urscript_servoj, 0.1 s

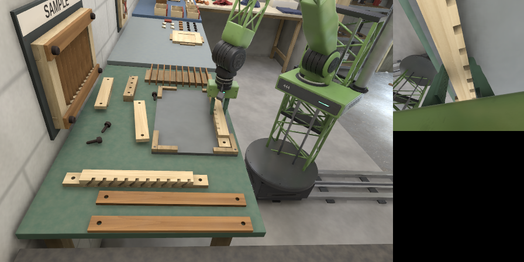R joints 7 37 124 -5 20 127, 694 -81 29, -2 -3 -100, 79 -62 0, 39. Torso joints 608. Base. Camera 1363 446 564, -58 -55 -60, -74 67 11
servoj([0.1153, 0.6454, 2.1683, -0.0933, 0.3493, 2.2093])
rq_move(158)
set_torso([0.608])
set_base([0.000, 0.000, 0.0000])

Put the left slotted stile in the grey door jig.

servoj([0.1167, 0.6465, 2.1715, -0.0732, 0.3386, 2.1885])
rq_move(252)
set_base([0.000, 0.000, 0.0002])
